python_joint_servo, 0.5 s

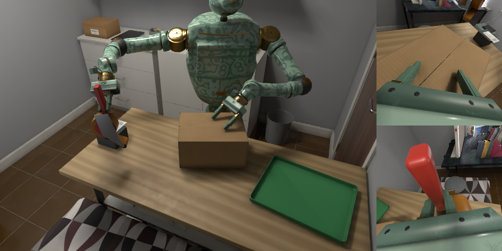R joints 66 84 -54 95 89 -43 29, 585 -515 325, 86 6 -52, 1 -99 -11, 22. L joints 60 32 -70 115 59 -57 36, 477 -32 179, 41 -70 -58, -86 -51 0, 88. Torso joints 343. Base. Camera 1502 -136 919, -80 -3 -60, -3 100 -2
right.servo_j([1.146, 1.462, -0.947, 1.661, 1.557, -0.744, 0.500])
right.gripper.move(0.022)
left.servo_j([1.040, 0.552, -1.229, 2.001, 1.035, -0.994, 0.624])
left.gripper.move(0.088)
torso.move(0.343)
base.move(0.000, 0.000, 0.000)

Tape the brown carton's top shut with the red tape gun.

right.servo_j([1.148, 1.461, -0.945, 1.663, 1.554, -0.748, 0.503])
right.gripper.move(0.000)
left.servo_j([1.071, 0.428, -1.246, 1.862, 1.044, -1.001, 0.613])
base.move(-0.017, 0.031, 0.000)
